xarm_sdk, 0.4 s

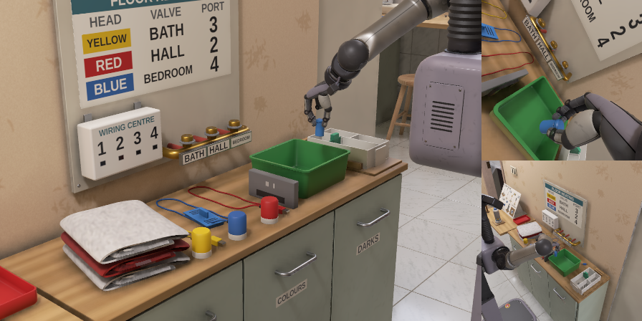R 452 -147 176, 0 -15 -99, 100 -2 0, 14, tips 13 24 104, 20 48 105, 5 52 105, -9 35 47. Base. Camera -411 1186 619, 61 -73 -32, -77 -64 -1
arm.set_servo_cartesian([452.2, -146.7, 175.6, 179.8, 8.8, 88.7])
arm.set_gripper_position(143)
arm.move_thumb(13.1, 24.2, 104.2)
arm.move_index(19.9, 48.4, 104.6)
arm.move_middle(4.6, 52.2, 105.4)
arm.move_ring(-9.0, 35.4, 47.4)
base.move(0.0, 0.0, 0.0)

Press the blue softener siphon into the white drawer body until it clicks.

arm.set_servo_cartesian([460.7, -269.3, 172.0, 179.8, 9.2, 88.6])
arm.set_gripper_position(2)
arm.move_thumb(13.2, 35.0, 101.3)
arm.move_index(19.2, 44.9, 103.3)
arm.move_middle(4.5, 45.6, 102.8)
arm.move_ring(-9.0, 35.5, 47.3)
